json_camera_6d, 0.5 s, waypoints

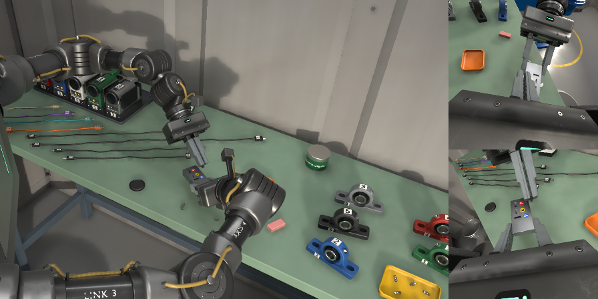R -54 89 1163, -49 -4 87, 84 -29 46, 40. L -58 29 1185, 43 89 -13, -81 32 -50, 3. Camera 1728, 7 -78 -62
{"right": {"position": [-0.054, 0.089, 1.163], "rotation": [-0.229, -0.957, -0.176, 0.842, -0.286, 0.458], "gripper": 0.040}, "left": {"position": [-0.058, 0.029, 1.185], "rotation": [0.400, -0.323, -0.858, -0.809, 0.316, -0.496], "gripper": 0.003}}

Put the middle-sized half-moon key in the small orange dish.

{"right": {"position": [-0.053, 0.089, 1.162], "rotation": [-0.226, -0.957, -0.182, 0.842, -0.286, 0.457], "gripper": 0.000}, "left": {"position": [0.055, 0.045, 1.248], "rotation": [0.434, -0.389, -0.813, -0.719, 0.394, -0.572], "gripper": 0.000}}
